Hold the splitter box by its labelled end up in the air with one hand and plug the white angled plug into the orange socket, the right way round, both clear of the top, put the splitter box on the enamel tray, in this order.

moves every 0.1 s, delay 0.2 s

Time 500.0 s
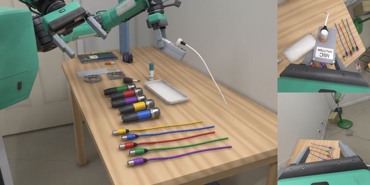C524 R469543425569557456432531434100e417483361 L528569522524593472463483409064e449557589

L508515532496515490500
L508516530496515490500
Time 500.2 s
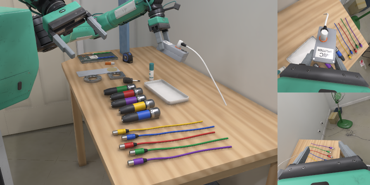C524 R469543425569557456432531434100e417483361 L531573529527590467450483415064e442561591

L506521525497515491500
L505526519497514491500e487515500
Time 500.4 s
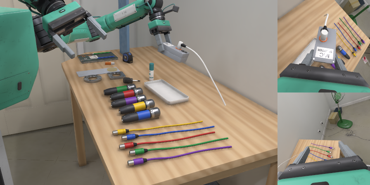C524 R469543425569557456432531434100e417484361 L532576535529588462442484420064e438565592

L503534512497512492500
L502541505497511492500
